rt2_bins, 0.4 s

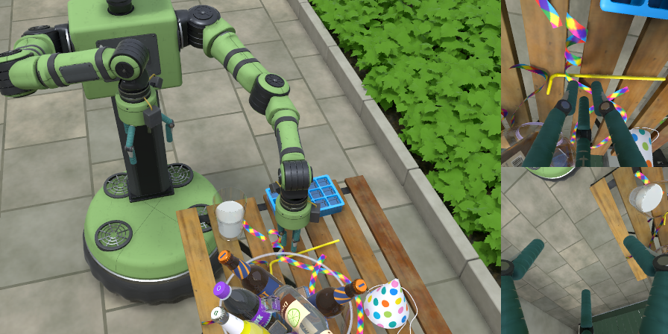R 476 -6 1010, 0 0 -100, 0 100 0, 102. L 640 304 757, 6 1 -100, -60 80 -3, 21. Camera 1401 -22 1862, -67 19 -72, 26 97 2

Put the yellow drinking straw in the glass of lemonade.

0 128 128 128 128 128 128 0 128 128 118 128 128 128 204
